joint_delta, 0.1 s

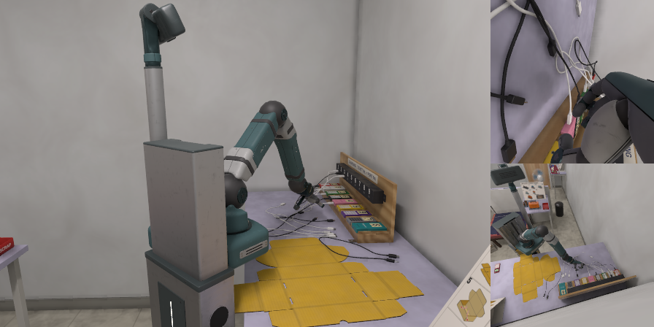R joints -10 44 108 -33 -65, 704 95 71, 66 -43 -62, 55 84 0, 16, tips 17 25 107, 17 69 108, 7 43 75. Torso joints 590. Base. Camera -574 -739 580, 68 71 -20, 72 -70 -3

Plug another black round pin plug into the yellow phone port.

R494511505471505527t498480516i498519517m500500500 B500500500
